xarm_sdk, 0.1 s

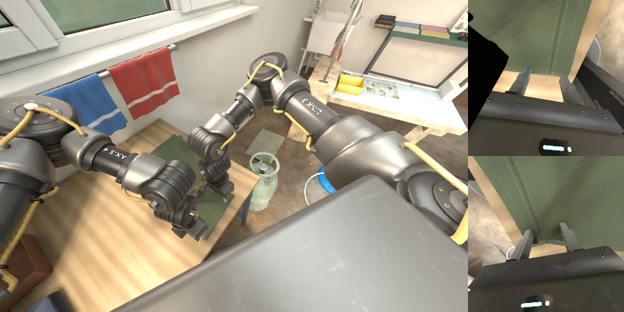R 373 -88 26, 0 0 -100, 88 48 0, 55. L 288 35 41, 0 0 -100, -88 -48 0, 57. Base. Head -25 53. Camera 118 -31 611, 55 -26 -79, -42 -91 0
right.set_servo_cartesian([372.9, -87.8, 26.1, -180.0, -0.1, 118.8])
right.set_gripper_position(425)
left.set_servo_cartesian([288.3, 35.5, 41.1, 179.9, 0.0, -61.2])
left.set_gripper_position(442)
base.move(0.0, 0.0, 0.0)
head.move(-25.0, 52.6)

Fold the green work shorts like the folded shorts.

right.set_servo_cartesian([381.6, -105.1, 25.0, -180.0, -0.1, 118.8])
left.set_servo_cartesian([288.5, 31.0, 35.0, 179.9, 0.0, -61.4])
